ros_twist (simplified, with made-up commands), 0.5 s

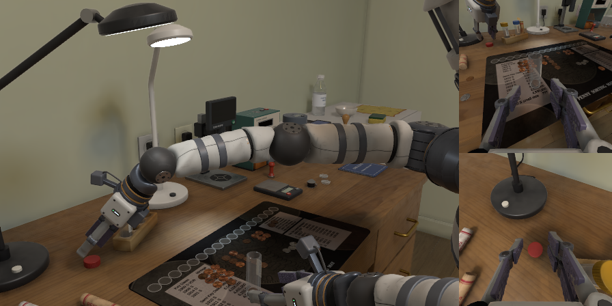R 746 -298 53, 60 -25 -76, -38 -93 0, 46. L 433 -67 47, 27 -84 -47, -95 -30 0, 55. Camera 641 505 474, -21 -93 -29, -97 22 0

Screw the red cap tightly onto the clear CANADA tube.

right_twist: {linear: {x: 0.000, y: 0.001, z: -0.009}, angular: {x: 0.00, y: 0.00, z: 0.00}}
right_gripper: {position: 0.046}
left_twist: {linear: {x: 0.012, y: -0.034, z: -0.012}, angular: {x: 0.00, y: 0.00, z: 0.00}}
left_gripper: {position: 0.055}
